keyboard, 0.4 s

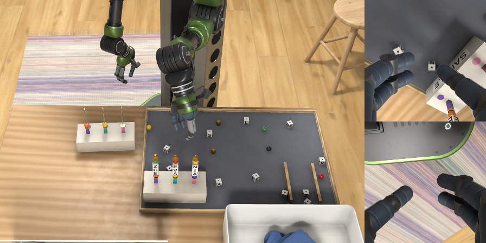R -208 1554 1721, -1 100 0, -62 0 -78, 27, tips 0 -23 145, 12 22 147, -12 22 147. L 30 1139 1030, -1 100 1, 49 1 -87, 25, tips 0 22 146, 12 -20 147, -12 -20 147. Base. Camera 2102, 2 73 68, 100 -2 0

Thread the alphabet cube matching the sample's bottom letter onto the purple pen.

R> x1 L> d89 f25 s26
